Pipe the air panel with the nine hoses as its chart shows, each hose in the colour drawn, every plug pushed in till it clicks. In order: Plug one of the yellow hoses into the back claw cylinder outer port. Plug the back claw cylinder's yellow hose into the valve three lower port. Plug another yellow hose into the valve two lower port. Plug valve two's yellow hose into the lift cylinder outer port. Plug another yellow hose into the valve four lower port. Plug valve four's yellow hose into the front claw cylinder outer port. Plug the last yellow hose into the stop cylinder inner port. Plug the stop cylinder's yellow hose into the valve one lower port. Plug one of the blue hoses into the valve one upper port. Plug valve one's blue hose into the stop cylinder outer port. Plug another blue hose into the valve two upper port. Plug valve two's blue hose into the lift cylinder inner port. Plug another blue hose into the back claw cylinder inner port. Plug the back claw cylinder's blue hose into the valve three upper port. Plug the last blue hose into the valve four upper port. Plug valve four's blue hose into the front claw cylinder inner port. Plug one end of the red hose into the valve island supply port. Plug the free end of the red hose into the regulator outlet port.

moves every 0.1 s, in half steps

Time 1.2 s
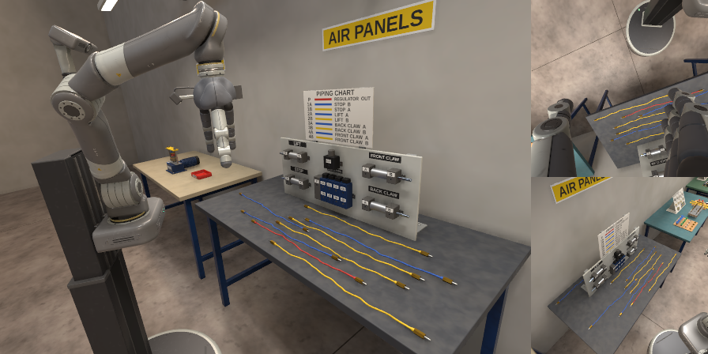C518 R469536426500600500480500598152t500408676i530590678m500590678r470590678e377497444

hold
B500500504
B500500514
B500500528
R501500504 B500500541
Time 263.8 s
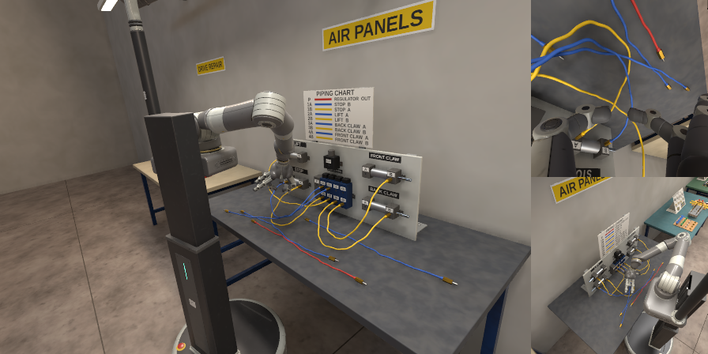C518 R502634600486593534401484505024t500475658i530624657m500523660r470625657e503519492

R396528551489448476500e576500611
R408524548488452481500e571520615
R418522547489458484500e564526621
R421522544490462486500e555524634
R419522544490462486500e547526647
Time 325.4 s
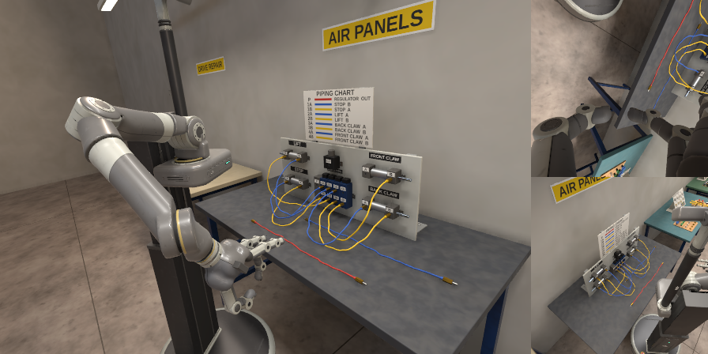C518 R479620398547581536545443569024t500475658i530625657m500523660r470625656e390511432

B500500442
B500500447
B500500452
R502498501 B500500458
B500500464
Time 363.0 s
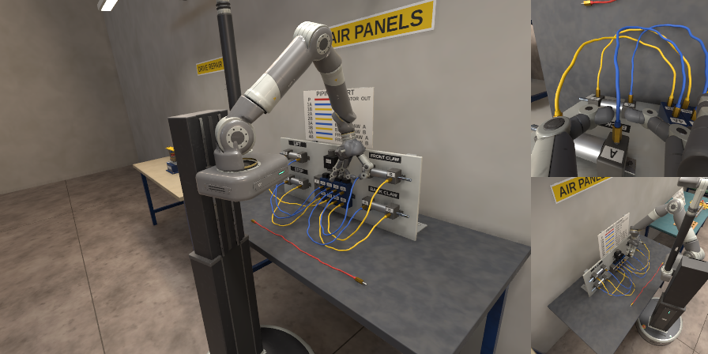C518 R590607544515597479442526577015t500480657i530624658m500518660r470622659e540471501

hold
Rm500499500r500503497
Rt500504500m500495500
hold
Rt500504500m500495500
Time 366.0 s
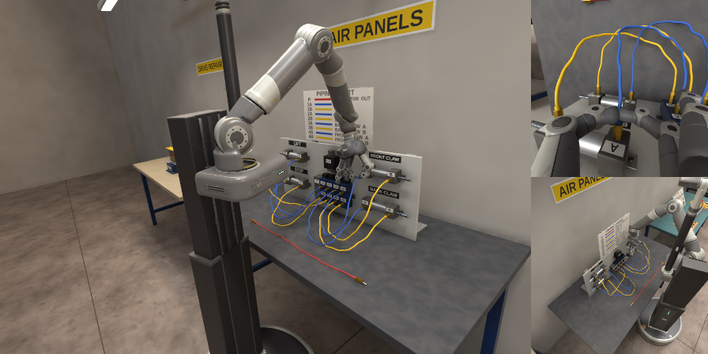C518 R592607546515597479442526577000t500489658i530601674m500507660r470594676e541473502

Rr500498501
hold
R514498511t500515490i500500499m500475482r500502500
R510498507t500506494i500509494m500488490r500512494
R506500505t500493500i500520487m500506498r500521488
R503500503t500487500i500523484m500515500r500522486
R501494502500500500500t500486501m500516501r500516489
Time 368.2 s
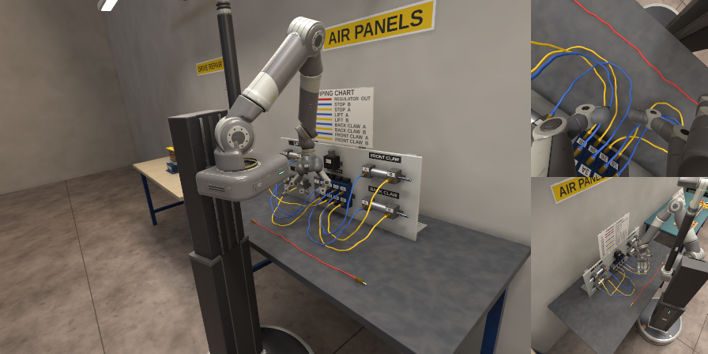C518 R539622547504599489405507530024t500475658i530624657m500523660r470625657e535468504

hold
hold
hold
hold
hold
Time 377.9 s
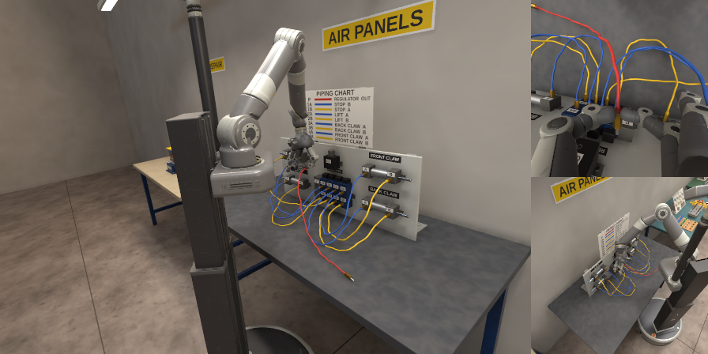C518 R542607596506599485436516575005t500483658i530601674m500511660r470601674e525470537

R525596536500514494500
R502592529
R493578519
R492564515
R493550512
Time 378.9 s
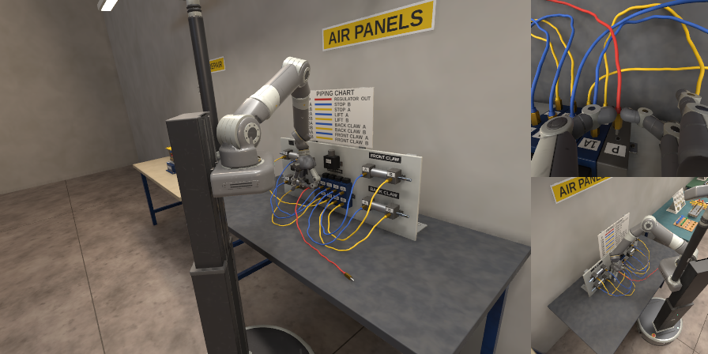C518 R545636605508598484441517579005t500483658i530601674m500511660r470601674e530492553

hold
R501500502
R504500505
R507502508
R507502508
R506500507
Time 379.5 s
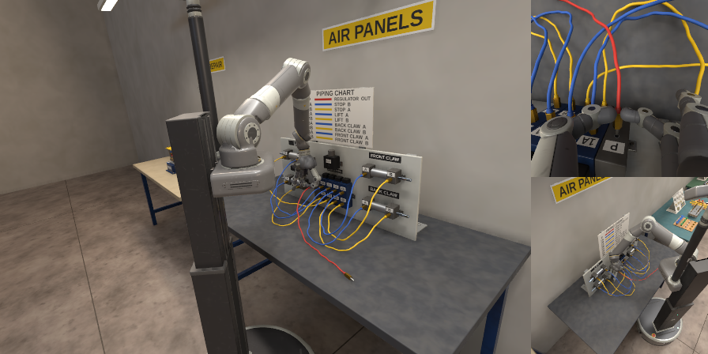C518 R546636607508598484441517579005t500483658i530601674m500511660r470601674e530493554

R506500505
R506500505
R507500504
R507500502
R506500505
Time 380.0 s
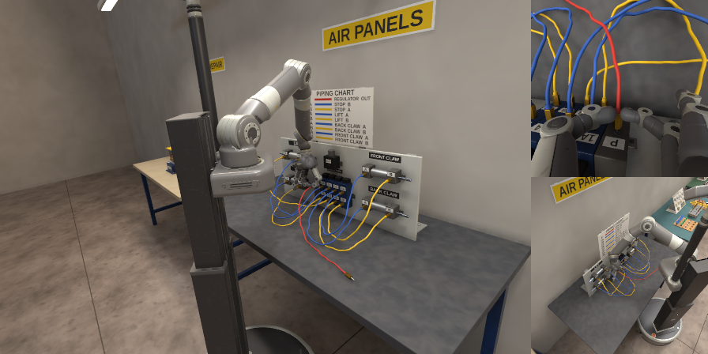C518 R547636608508598484441517579005t500483658i530601674m500511660r470601674e531494554

R506498507
R508498506
R510498507
R511498509
R508498506i500498500r500499500
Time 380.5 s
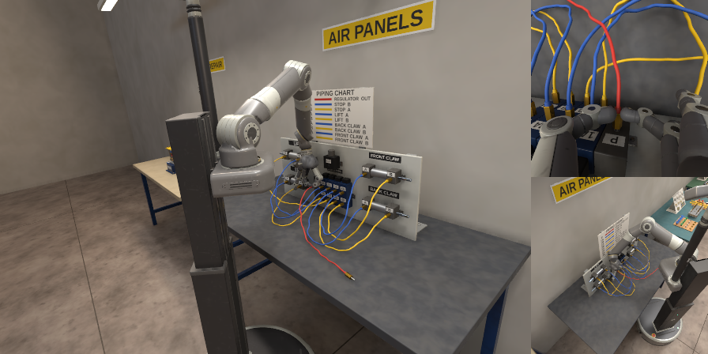C518 R548636609508598484441517579005t500483658i530601674m500511660r470599675e531495554

hold
Ri500498501r500499500
Ri500496502r500497501
Rt500514492i500497501m500478486
R505498503t500505497i500499500m500492496r500499500
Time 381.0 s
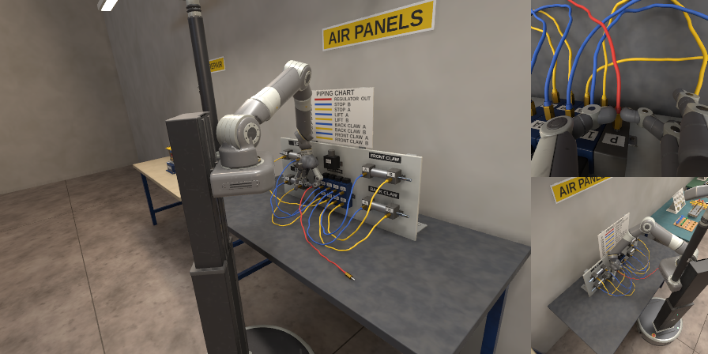C518 R549636609508598484441517579005t500483658i530596676m500511660r470597675e531495554

R502498501t500499500i500503499m500501500r500502500
R500498500t500498500i500503499m500502500r500502499
R498500499t500496500m500503500
R494502495505498494500t500495500m500504500
R489504491509496487500m500504500
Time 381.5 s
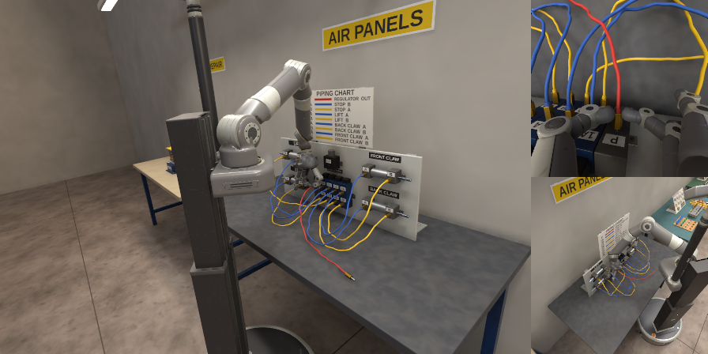C518 R548636608510599486441517579011t500480659i530598675m500514661r470598675e530494554

R486504489510494485500t500499500i500506496m500504500r500507497e476474503
R486504489511494486500t500501500i500515491r500516491e474478505
R490506488509494487500i500516490m500501499r500518489
R488504489509494487500i500515490r500514490
R490502493506496492500t500501499i500512491r500510492
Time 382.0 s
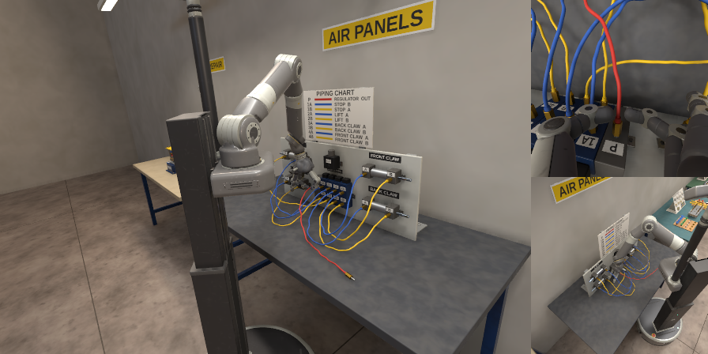C518 R545638606523597496439518577015t500479658i530614665m500518660r470617663e522487557

Ri500509493
Ri500506495r500508493
Rr500505496
Rr500505496
Ri500501499
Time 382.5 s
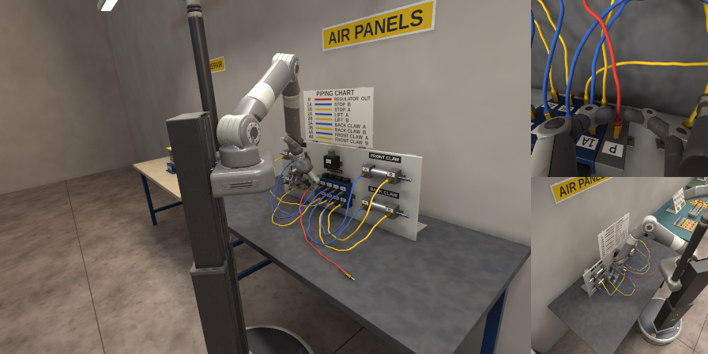C518 R545638605524597497439518577014t500480658i530624658m500518660r470623658e521486557

Rt500501500m500499500
Rt500505500m500495500
hold
Rm500495500
Rt500504500m500495500
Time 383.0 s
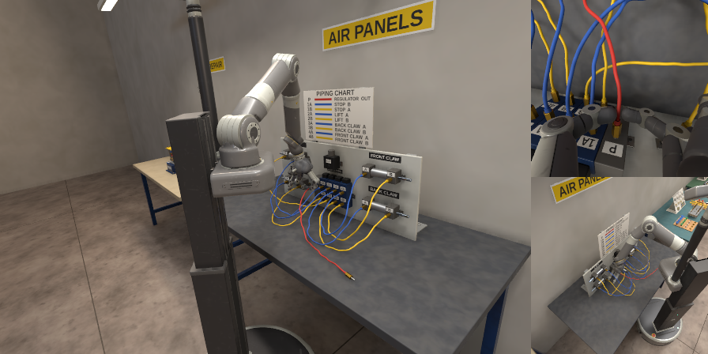C518 R545638605524597497439518577006t500484658i530624657m500513660r470623659e521486557

Rm500495500
Rt500504500m500495500
Rt500505500m500494500
Rt500500499m500494499
Rt500505497i500499501m500491495r500501499
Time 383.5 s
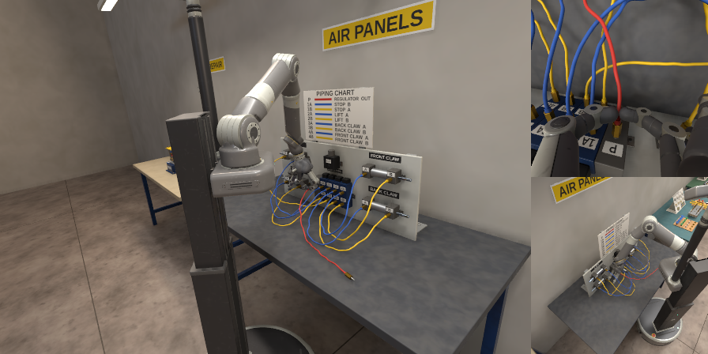C518 R545638605524597497439518577001t500486659i530624657m500509662r470623659e521486557

Rt500512492i500494505m500481487r500498502
R502500499t500519488i500493506m500474480r500494505
Ri500492506m500474480r500491507
Rt500517489i500492506r500491507
Ri500492506r500494504
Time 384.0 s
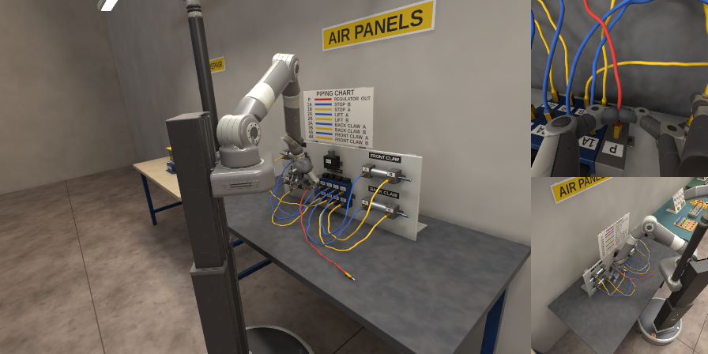C518 R545638605524597497439518577000t500488658i530615664m500506659r470612668e521486557

R503500503i500492505m500475482r500497502
R507500504i500492505
R510498505i500492505
R512496507i500492505r500502499
R515496508i500492504
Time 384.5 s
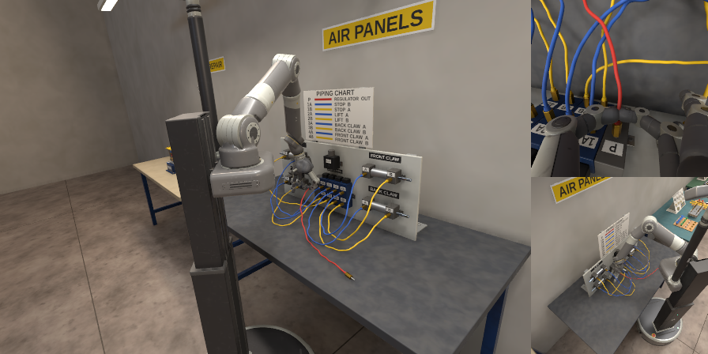C518 R546638606524597496439518577000t500488658i530603672m500507659r470606672e521487557

R517498510i500493504
R518498513i500494503
R519498515
R521496515
R518498511
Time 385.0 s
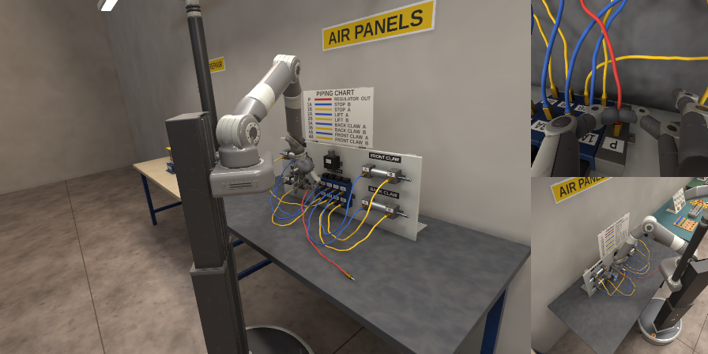C518 R547638607524597496439518577000t500488657i530595676m500507659r470608670e522488557

R518498511
hold
hold
hold
R512498507
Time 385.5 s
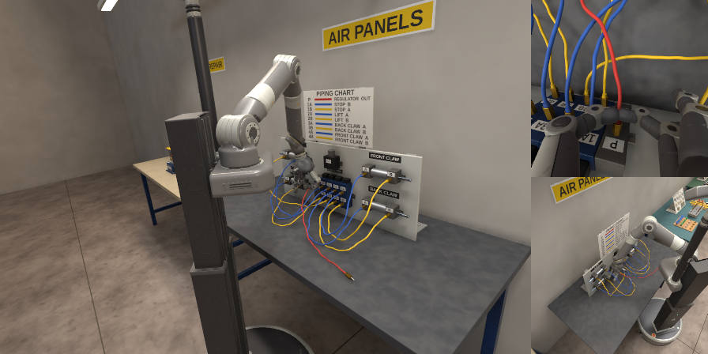C518 R547638607524597496439518577000t500488657i530595676m500507659r470608670e522488557

R507498504t500512492i500505497m500481487r500503498
R503498503t500500497i500517491m500498495r500507495
R502496499t500489500i500521488m500513500r500515488
R501486498t500487501i500519488m500516501r500512490
R502472493t500487501i500511492m500515501r500509492
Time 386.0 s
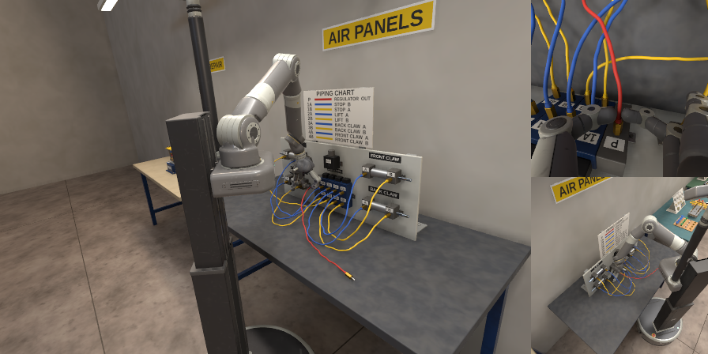C518 R547636607525597497439518577012t500481657i530616665m500516659r470617663e521486556

R500460485t500493500i500506495m500508501r500508492
R499450482t500498500i500505495m500502500r500508493
R498440471501506502500i500505496m500499500r500508493
R499436452502512501500r500505496
R493438427505520503500
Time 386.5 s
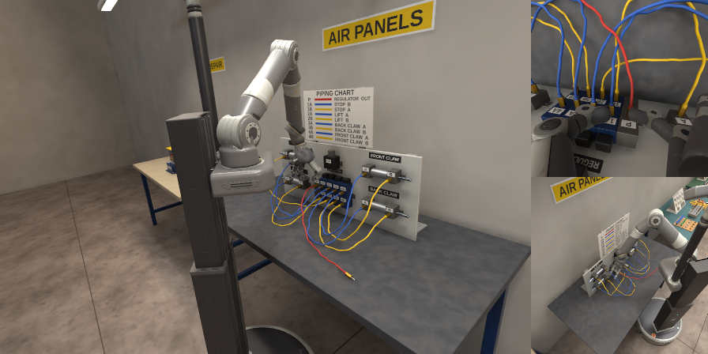C518 R547622599524597497442517580025t500475657i530624657m500523660r470625657e519473546

R489446405506526505500
R488456395506530505500
R487462391506534505500
R484466388508538506500
R486468385508540506500
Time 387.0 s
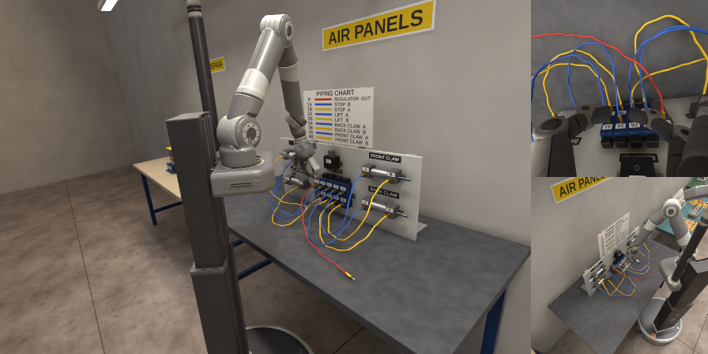C518 R543609571519598498468508594024t500475658i530625657m500523660r470625657e512456526

R491474382506542507500
R499478382506544507500
R515484385506546507500
R525490386505546509500
R536498388505546509500
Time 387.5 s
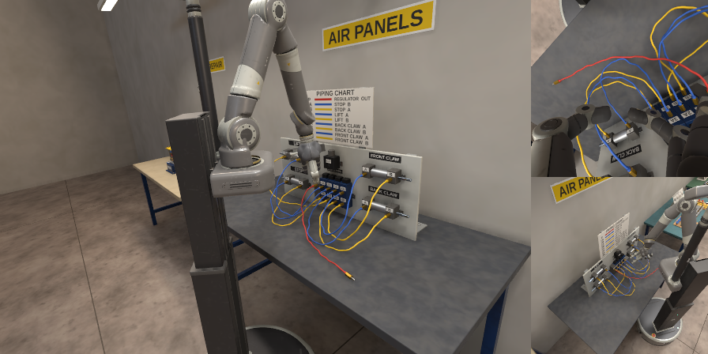C518 R544604539513599499509500600024t500475658i530625657m500523660r470625657e507447506

R542500388504546507500
R542500388504544507500
R537500383504544505500
R532500380502542506500
R526498380502540506500
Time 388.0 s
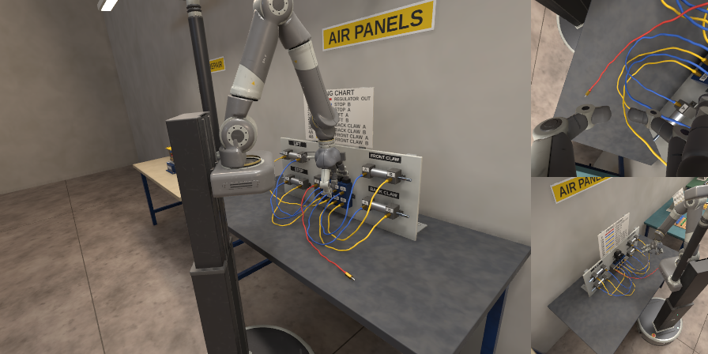C518 R555604506506600500550497586024t500475658i530625657m500523660r470625657e510446489

R524498383502538506500
R524502383499536504500
R530512387499532504500
R530528394499530504500
R526560416499524504500
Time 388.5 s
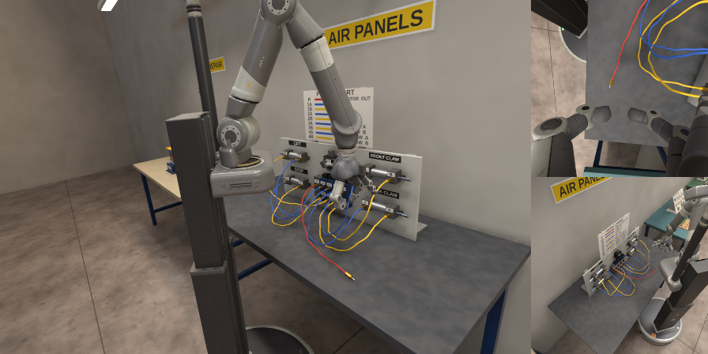C518 R562607475501600501576499565024t500475658i530625657m500523660r470625657e516450474

R519590443499516502500
R510608470498508501500
R502616493
R499618502
R499614504
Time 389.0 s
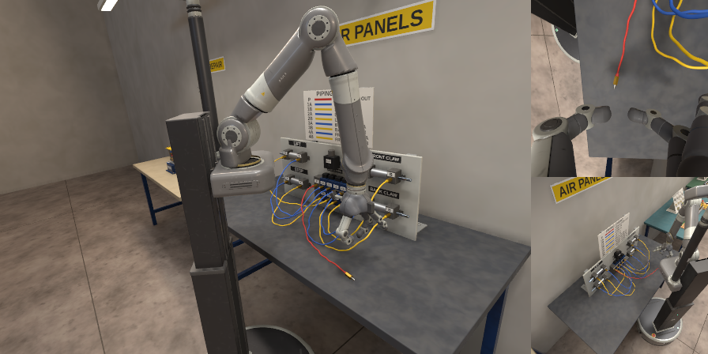C518 R564636466499600501581501558024t500475658i530625657m500523660r470625657e543471467

R499600504
R499582502
R501546502
hold
hold
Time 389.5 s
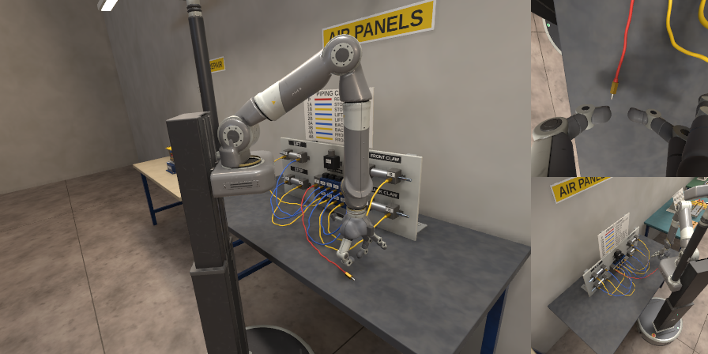C518 R564654466499600500581500559024t500475658i530625657m500523660r470625657e555486468

R499500502
hold
hold
R483528513499516498500
R467556524499532498500
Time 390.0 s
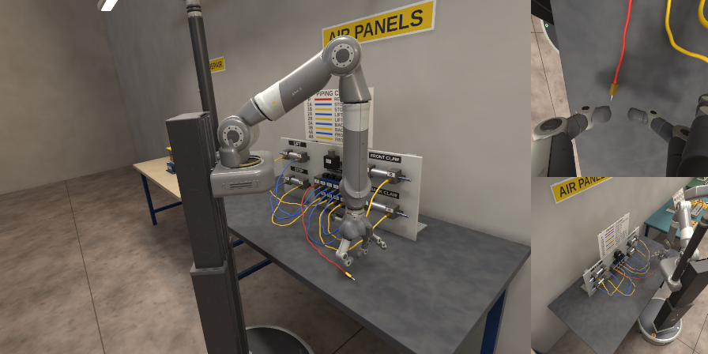C518 R563656468500600500584500555024t500475658i530625657m500523660r470625657e557488470

R471564521500526500500
R481556514500512500500
R489546505500506500500
R496536501
R498520501
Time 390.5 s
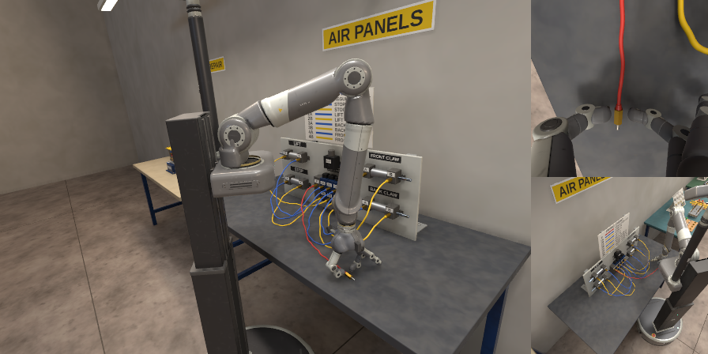C518 R558671471500600500591500542024t500475658i530625657m500523660r470625657e564503473

R500506500
hold
hold
Rt500504500m500496500
Rm500495500
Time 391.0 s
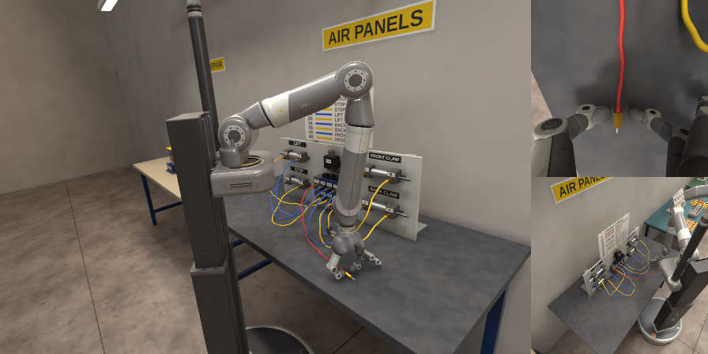C518 R558671471500600500590500543021t500477658i530625657m500521660r470625657e564504473

Rt500504500
Rt500504500m500495500
Rm500495500
Rt500503500m500495500
Rt500504500m500495500
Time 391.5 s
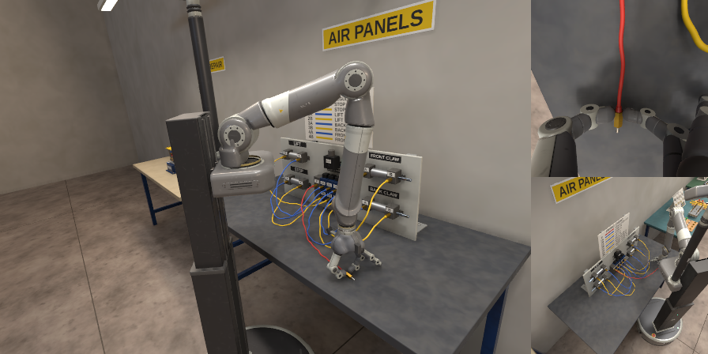C518 R558671471500600500590500543010t500481658i530625657m500514660r470625657e564504473

Rt500504500m500499500
Rt500502498i500499501m500495497r500498501
Ri500497503r500497503
Rt500502498i500496503m500493497r500495504
Rr500495504
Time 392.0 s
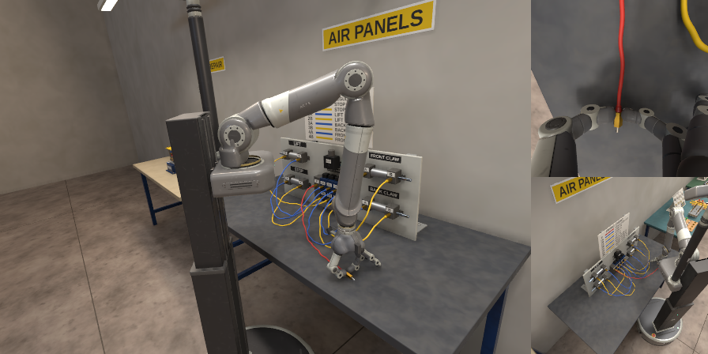C518 R558671471500600500590500543007t500482658i530621660m500513659r470621660e564503473

Rt500503498i500498502
Rt500504498i500496503r500496503
Ri500494504m500493497
Rt500505498i500498502m500492497r500496503
hold
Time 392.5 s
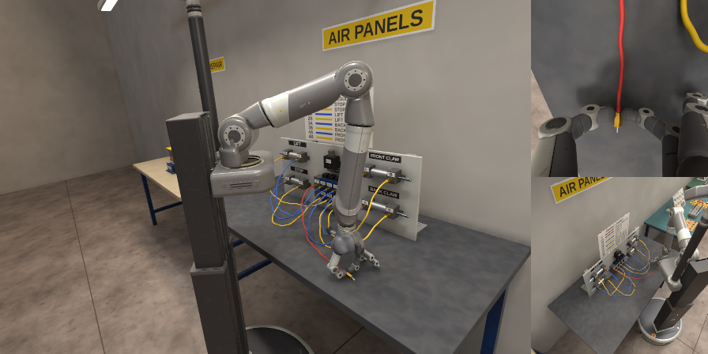C518 R558671471500600500590500543007t500482658i530614666m500513660r470615664e564503473

Rt500506497i500505496m500491496r500497502
Rt500507497m500490495r500497502
Rt500507496i500501499m500489494
hold
R500500500t500508495m500487493r500498502
R500484500
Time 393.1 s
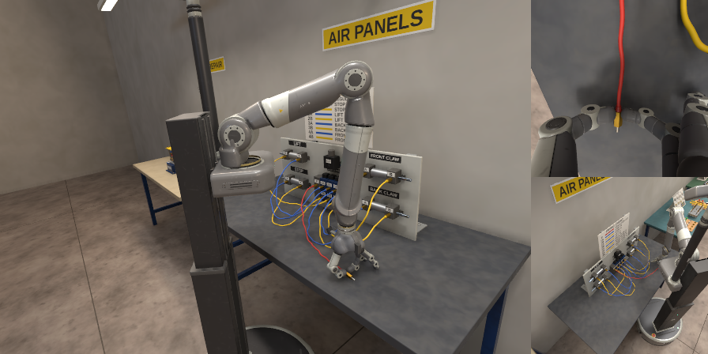C518 R558671471500600500590500543007t500482658i530614666m500512660r470612667e564503473

R500464500t500509495i500502498m500486492r500497502
R500448500
R498434501t500510494i500502498m500485491r500498501
R500416500t500511494i500503498m500484491r500498501
R500398500
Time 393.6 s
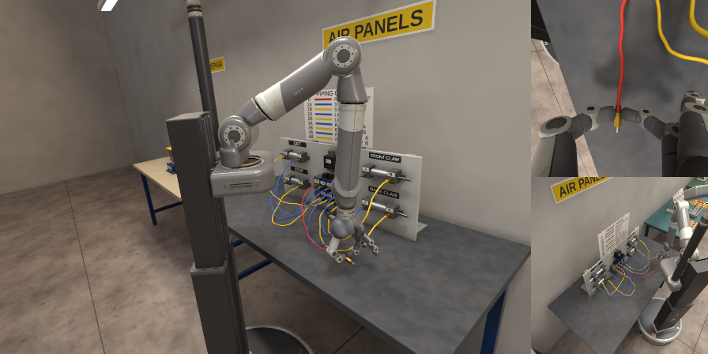C518 R558652471501600500590500543007t500482658i530611668m500512660r470608669e556487473

R501386502t500512493m500483490r500497502
R501380502i500501499m500482489
R500378500
R500378506501498502500t500513492m500480488r500497501
R498384528501488502500i500497502r500497501
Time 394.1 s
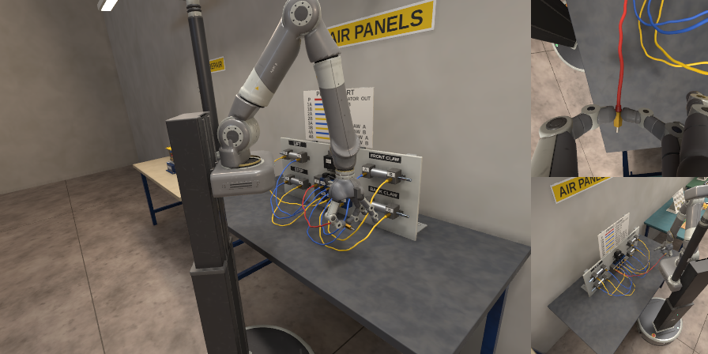C518 R558618473501600500590499544006t500482658i530613667m500512660r470604671e529458474

R495398554501476502500t500514491i500496503m500479487
R493426585499466502500i500495503r500498501
R490454609499458502500t500515491m500478486
R491474621501454502500
R490482624501450504500t500516490i500496502m500477484r500498502
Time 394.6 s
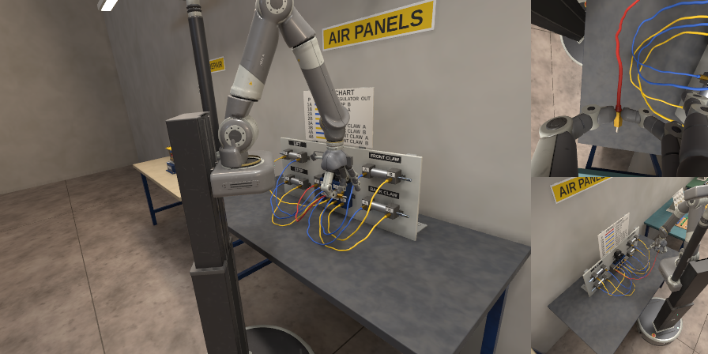C518 R555603499500600499567501574006t500483658i530607670m500512660r470602672e511446486

R488484624501444504500i500495503m500476484r500497502
R490484624501442502500t500516489i500494503m500475483
R491484626501440502500
R491486626501440504500t500517489i500496502m500474482r500497501
R492486623503440503500t500518488i500495502m500473481
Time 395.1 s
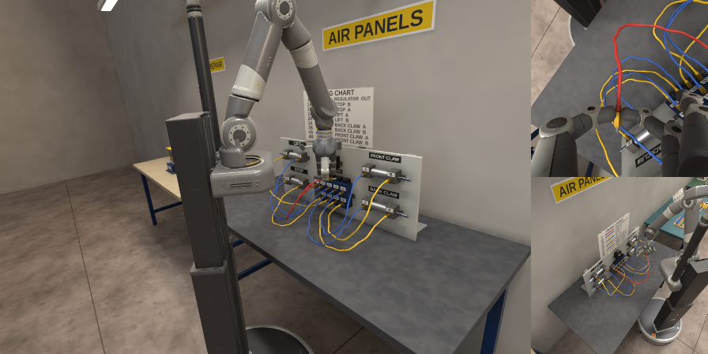C518 R552598534499600498516503599006t500483659i530600674m500512660r470598675e512447496

R496484622502440501500
R500484623502442501500i500496502r500498501
R505486624501446504500
R511488624501450504500
R516490620502452501500
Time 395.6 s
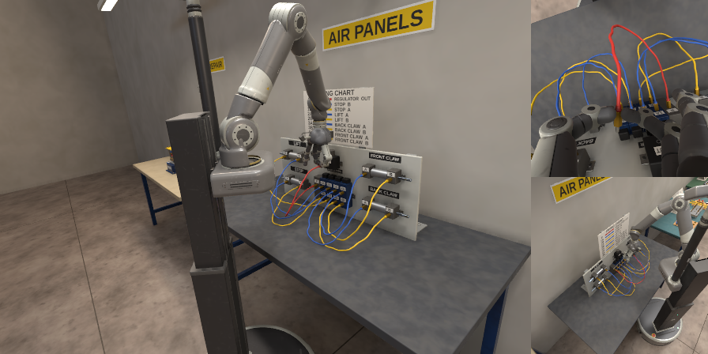C518 R554594568498600497463502593006t500483659i530595676m500512660r470595676e522454507

R516496612502458501500
R515506602502466501500
R512526571502476499500
R509542539502484499500
R504544515502492499500
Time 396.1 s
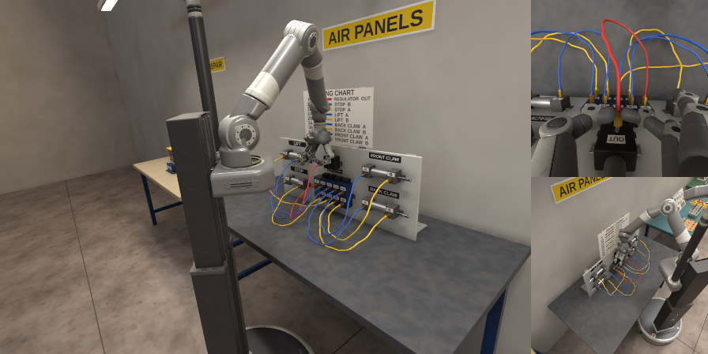C518 R558601589497600497441501580006t500483659i530595676m500512660r470595676e533466520

R503536503
R502520499
R500506500502500499500
R499500498
hold
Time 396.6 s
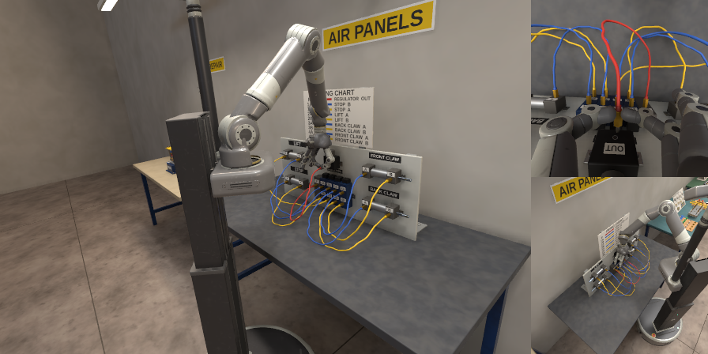C518 R558604589498600498440500580006t500483659i530595676m500512660r470595676e535469522

hold
hold
hold
R504500499
R510502499
R511502501
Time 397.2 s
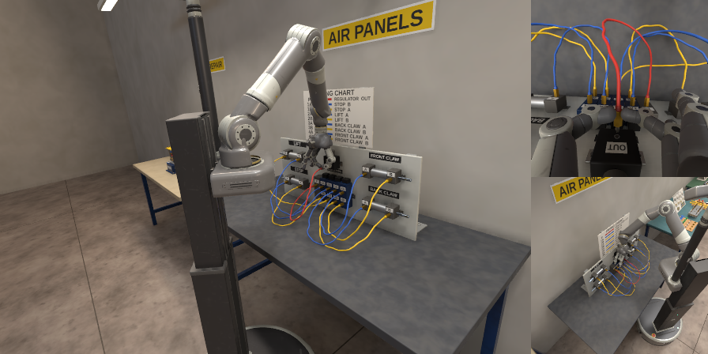C518 R559605589498600498440500580006t500483659i530595676m500512660r470595676e535469522

R510500505
R508498506
R506500505
R506500505
R508500506
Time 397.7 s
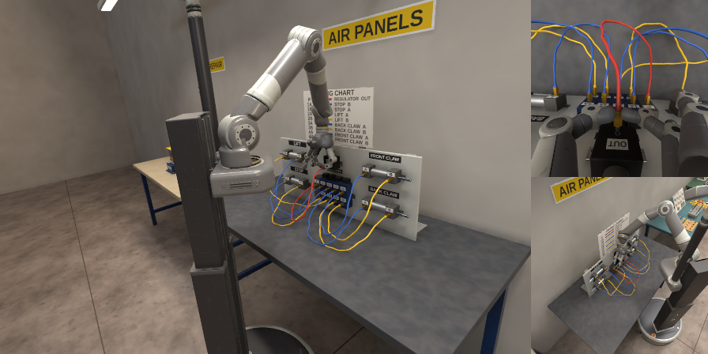C518 R560605590497600497440500580006t500483659i530595676m500512660r470595676e536470522

R510500507
R513498509
R515498510
R517498510
R517498510
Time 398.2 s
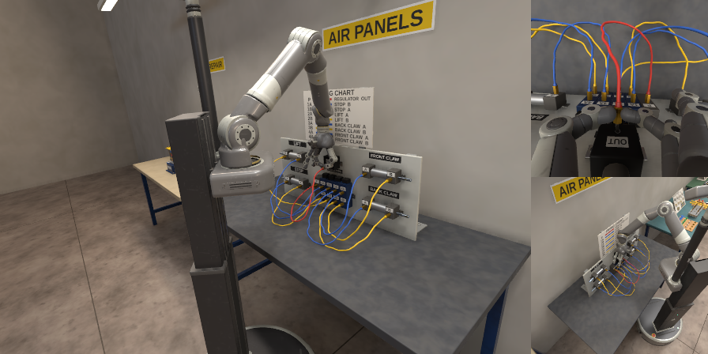C518 R562605591497600497440500580006t500483659i530595676m500512660r470595676e537471523

R517498510
R515498510
hold
hold
R509498504
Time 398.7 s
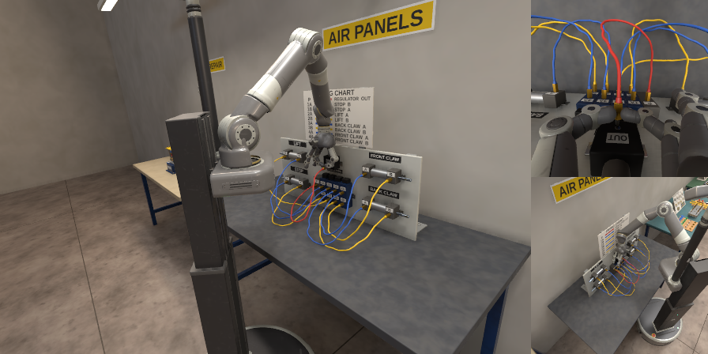C518 R563605592497600497440500580006t500483659i530595676m500512660r470595676e537472523

hold
hold
R505498503
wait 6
R502498499
R497498497
R495496497505500494500
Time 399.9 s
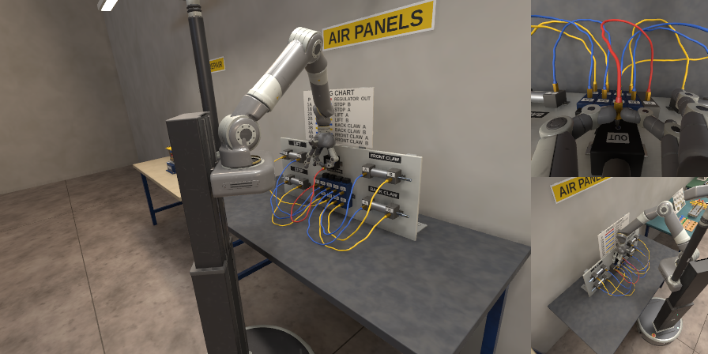C518 R563605591498600498440500580006t500483659i530595676m500512660r470595676e537471523

R494496500508500491500
R496496499507500494500
R500498500501500498500
hold
hold
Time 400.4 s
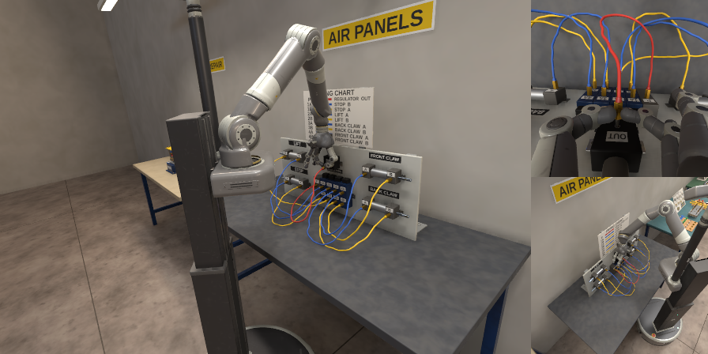C518 R562604592502600501440500580006t500483659i530595676m500512660r470595676e535469522

hold
hold
hold
hold
hold
R501500502
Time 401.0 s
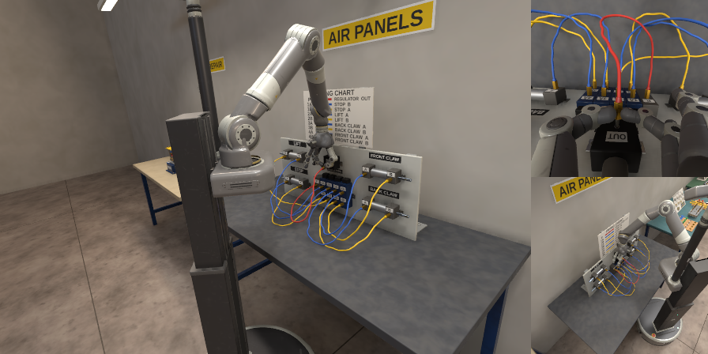C518 R562604592502600501440500580006t500483659i530595676m500512660r470595676e535469522

R501500504
R503500503
R505500503
hold
R502498501
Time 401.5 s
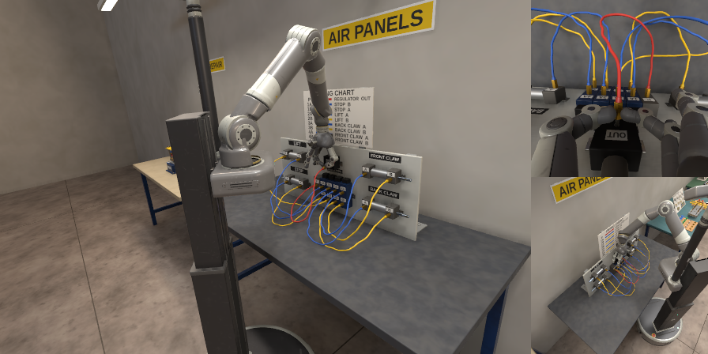C518 R563604592502600501440500580006t500483659i530595676m500512660r470595676e535469523

hold
hold
Rt500519486i500499500m500474482r500499500
R503498503
R506498505
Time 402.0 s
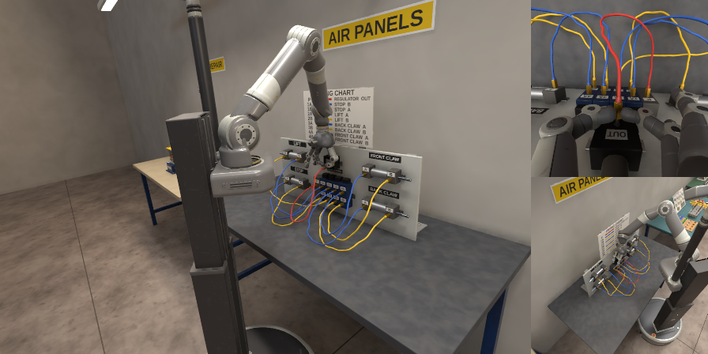C518 R563604592502600501440500580006t500483659i530594676m500512660r470594676e535470523

R507498504
R508498506
R510498507
R511498509
R513498509
